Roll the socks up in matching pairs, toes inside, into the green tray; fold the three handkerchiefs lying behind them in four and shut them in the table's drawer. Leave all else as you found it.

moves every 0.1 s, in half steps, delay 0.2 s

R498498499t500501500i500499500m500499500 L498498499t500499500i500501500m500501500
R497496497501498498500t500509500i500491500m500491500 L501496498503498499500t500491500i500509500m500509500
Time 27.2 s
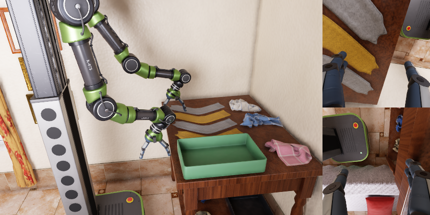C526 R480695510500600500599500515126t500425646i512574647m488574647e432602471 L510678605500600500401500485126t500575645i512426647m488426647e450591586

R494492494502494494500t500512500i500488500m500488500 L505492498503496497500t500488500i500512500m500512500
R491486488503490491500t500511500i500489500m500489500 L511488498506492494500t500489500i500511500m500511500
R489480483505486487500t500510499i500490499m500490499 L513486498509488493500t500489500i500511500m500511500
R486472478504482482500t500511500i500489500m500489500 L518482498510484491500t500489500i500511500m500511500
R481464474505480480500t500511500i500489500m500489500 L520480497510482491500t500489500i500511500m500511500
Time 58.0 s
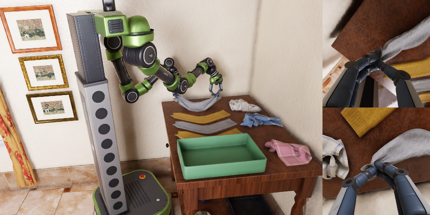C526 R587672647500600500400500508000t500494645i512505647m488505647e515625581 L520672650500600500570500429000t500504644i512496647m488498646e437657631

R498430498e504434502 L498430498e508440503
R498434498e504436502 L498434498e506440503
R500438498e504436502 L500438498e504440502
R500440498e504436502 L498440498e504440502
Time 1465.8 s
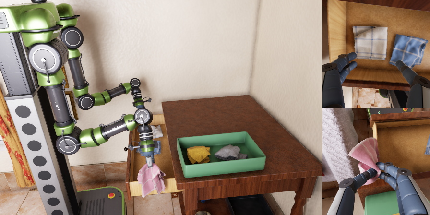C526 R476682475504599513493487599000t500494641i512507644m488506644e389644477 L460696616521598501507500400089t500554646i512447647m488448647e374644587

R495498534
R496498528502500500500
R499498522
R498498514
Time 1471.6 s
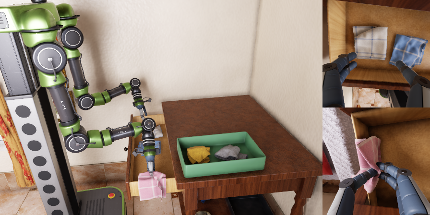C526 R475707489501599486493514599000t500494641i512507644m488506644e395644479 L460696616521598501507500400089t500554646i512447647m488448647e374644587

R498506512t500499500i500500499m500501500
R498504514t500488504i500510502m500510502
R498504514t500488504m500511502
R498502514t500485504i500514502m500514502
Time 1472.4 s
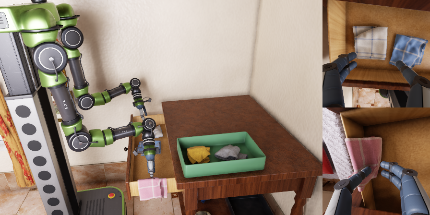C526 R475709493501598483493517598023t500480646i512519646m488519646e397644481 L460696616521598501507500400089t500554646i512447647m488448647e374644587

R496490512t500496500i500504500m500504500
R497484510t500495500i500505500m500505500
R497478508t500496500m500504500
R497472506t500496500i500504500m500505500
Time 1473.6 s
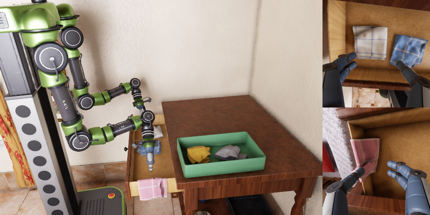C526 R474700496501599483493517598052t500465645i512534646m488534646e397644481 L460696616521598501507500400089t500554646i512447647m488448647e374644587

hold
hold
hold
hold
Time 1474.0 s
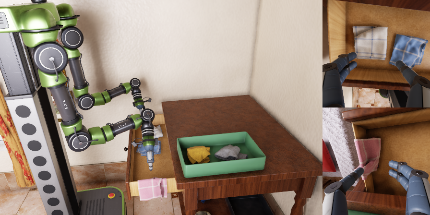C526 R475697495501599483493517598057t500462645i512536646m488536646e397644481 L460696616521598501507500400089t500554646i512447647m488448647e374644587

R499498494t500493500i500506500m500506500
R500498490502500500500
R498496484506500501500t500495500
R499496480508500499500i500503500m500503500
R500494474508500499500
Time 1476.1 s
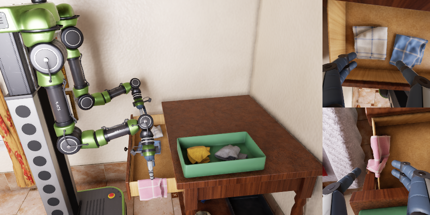C526 R476694479503600503493497600069t500456645i512543646m488543646e389644477 L460696616521598501507500400089t500554646i512447647m488448647e374644587

hold
R498506500
R498512500
R496520501
R496526501
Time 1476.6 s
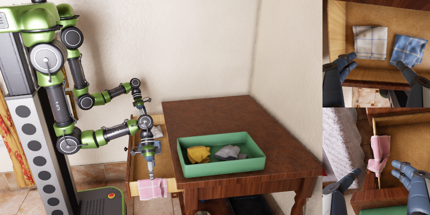C526 R476694478503600504493497600069t500456645i512543646m488543646e389644477 L460696616521598501507500400089t500554646i512447647m488448647e374644587

R495530503
R495534503
R495534503
R495534503
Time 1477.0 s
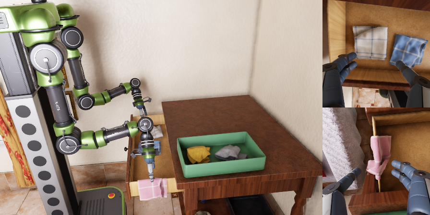C526 R476698478503600503493497600069t500456645i512543646m488543646e388644477 L460696616521598501507500400089t500554646i512447647m488448647e374644587

R495534505
R495534505
R495534505
R495532505
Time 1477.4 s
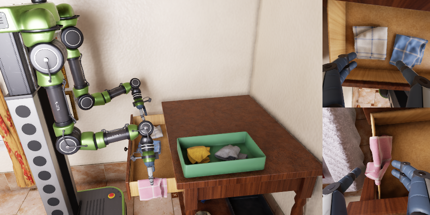C526 R475703479503600503493497600069t500456645i512543646m488543646e388644477 L460696616521598501507500400089t500554646i512447647m488448647e374644587

R495528505
R497522506
R497514504
hold
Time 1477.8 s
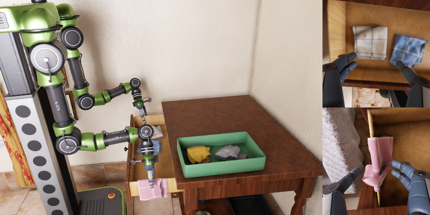C526 R475709480503600503493497600069t500456645i512543646m488543646e388644477 L460696616521598501507500400089t500554646i512447647m488448647e374644587

R498502500
hold
hold
R498500502
R499500506
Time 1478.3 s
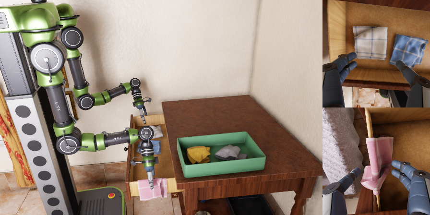C526 R475710481503600503493497600069t500456645i512543646m488543646e388644477 L460696616521598501507500400089t500554646i512447647m488448647e374644587

R498500512
R498498514
R498498516
R498498516
R498500516
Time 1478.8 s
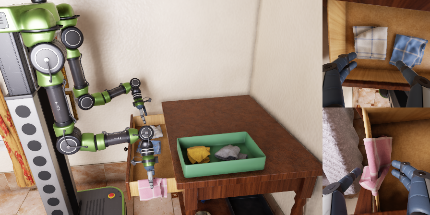C526 R475711482503600503493497600069t500456645i512543646m488543646e388644477 L460696616521598501507500400089t500554646i512447647m488448647e374644587

R498500514
R498500512
R499498508
R499498506
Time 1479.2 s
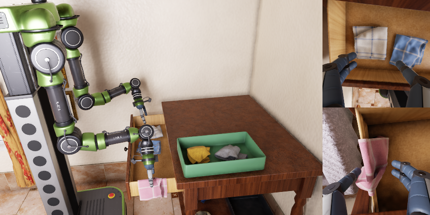C526 R474711484503600503493497600069t500456645i512543646m488543646e389644477 L460696616521598501507500400089t500554646i512447647m488448647e374644587

R499498504
R497498504
R497500504
R497500504
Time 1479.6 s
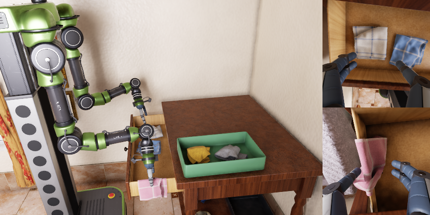C526 R474710486503600503493497600069t500456645i512543646m488543646e389644477 L460696616521598501507500400089t500554646i512447647m488448647e374644587

R497500504
hold
R499498504
hold
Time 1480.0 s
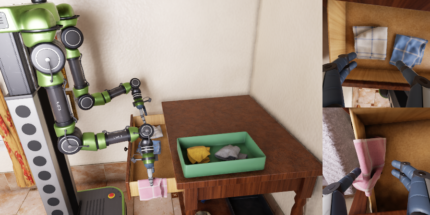C526 R474711486503600503493497600069t500456645i512543646m488543646e389644477 L460696616521598501507500400089t500554646i512447647m488448647e374644587

R499498504
hold
R497500504
R497500504
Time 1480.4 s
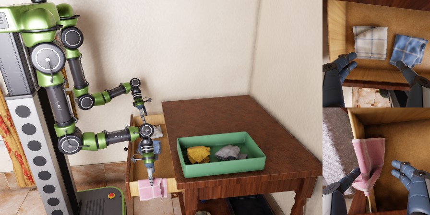C526 R474710487503600503493497600069t500456645i512543646m488543646e389644477 L460696616521598501507500400089t500554646i512447647m488448647e374644587

R497500504
R497498504
hold
hold
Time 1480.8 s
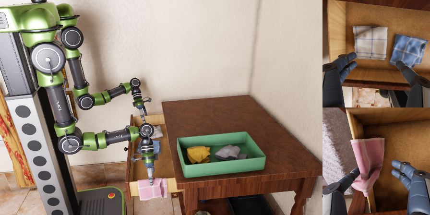C526 R474711487503600503493497600070t500456645i512543646m488543646e389644477 L460696616521598501507500400089t500554646i512447647m488448647e374644587

hold
Rt500502500
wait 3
R498502502t500503500
R498504502
R498508502
R500510502
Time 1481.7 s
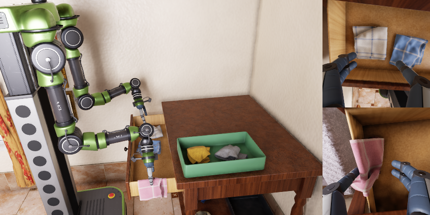C526 R474711488503600503493497600071t500455645i512543646m488543646e389644477 L460696616521598501507500400089t500554646i512447647m488448647e374644587

R500512502t500504500
R500512502
R498514502
R498514502t500505500
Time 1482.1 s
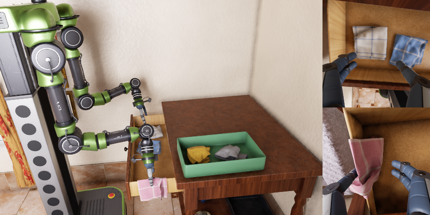C526 R474712488503600503493497600071t500455645i512543646m488543646e390644477 L460696616521598501507500400089t500554646i512447647m488448647e374644587

R498512502
R500510502
hold
Rt500506500
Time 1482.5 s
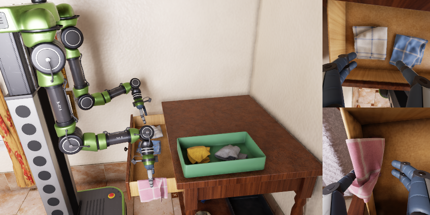C526 R474714488503600503493497600071t500455645i512543646m488543646e390644477 L460695616521598501507500400089t500554646i512447647m488448647e374644587

R498502502
hold
Rt500507500
hold
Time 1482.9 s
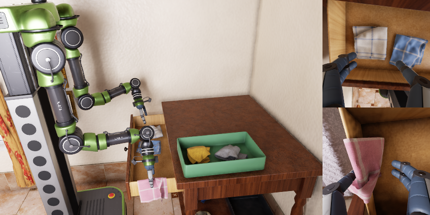C526 R474715488503600503493497600071t500455645i512543646m488543646e390644477 L460695616521598501507500400089t500554646i512447647m488448647e374644587

hold
Rt500507500
hold
hold
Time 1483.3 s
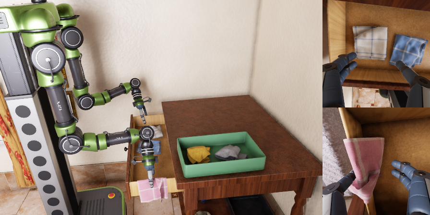C526 R474715488503600503493497600071t500455646i512543646m488543646e390644477 L460695616521598501507500400089t500554646i512447647m488448647e374644587

Rt500508500
hold
hold
R498504502
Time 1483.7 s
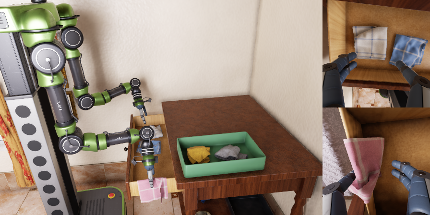C526 R474715488503600503493497600070t500456646i512543646m488543646e390644477 L460695616521598501507500400089t500554646i512447647m488448647e374644587

R498508502
R498512502
R498512502
R498510498
R499506496t500508499
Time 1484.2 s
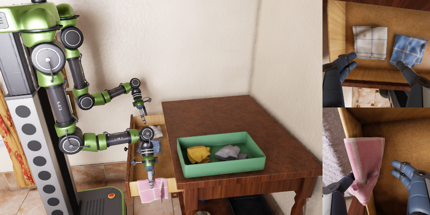C526 R474716487503600503493497600070t500456646i512543646m488543646e390644477 L460695616521598501507500400089t500554646i512447647m488448647e374644587

R500504490
R500502490
R500502490t500505500
R499500494t500502500
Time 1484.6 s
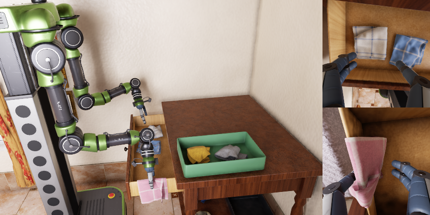C526 R474717487503600503493497600066t500460645i512543646m488543646e390644477 L460695616521598501507500400089t500554646i512447647m488448647e374644587

hold
Rt500499500
Rt500496500
Rt500495500
Rt500495500
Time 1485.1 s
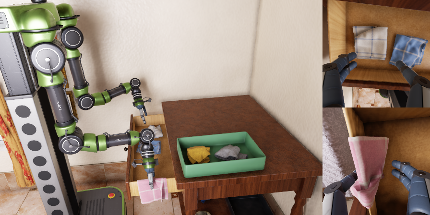C526 R474717486503600504493497600064t500462645i512543646m488543646e390644477 L460696616521598501507500400089t500554646i512447647m488448647e374644587

hold
hold
hold
hold
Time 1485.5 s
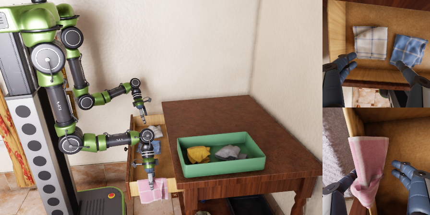C526 R474717486503600503493497600069t500457645i512543646m488543646e390644477 L460696616521598501507500400089t500554646i512447647m488448647e374644587

R498500498t500501500i500499500m500499500
R499498496t500510500i500493500m500493500
R497498491t500504500i500497500m500497500
R498498488t500509500i500493500m500493500
R498498488t500499500i500499500m500499500
R498496488t500504500i500496500m500496500
R498496488498500502500t500505500i500495500m500495500
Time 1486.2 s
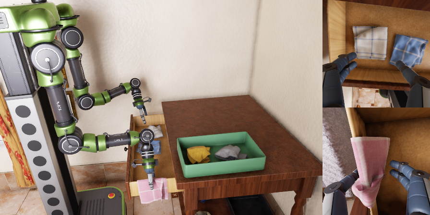C526 R474717485503600503493497600059t500463645i512539646m488539647e390644477 L460696616521598501507500400089t500554646i512447647m488448647e374644587

R496494487t500505500
R496492489t500505500i500495500m500495500
R494490489i500495500m500495500
R491490491t500501500i500499500m500499500
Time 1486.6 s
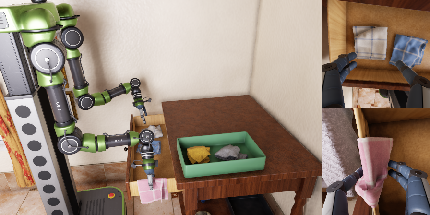C526 R474717483502600503493497600049t500468645i512534647m488534647e389644477 L460696616521598501507500400089t500554646i512447647m488448647e374644587

R491490491t500507499i500494499m500494499
R491488493t500503500i500497500m500497500
R491488495498500502500t500504500i500495500m500495500
R491488495t500501500i500499500m500499500
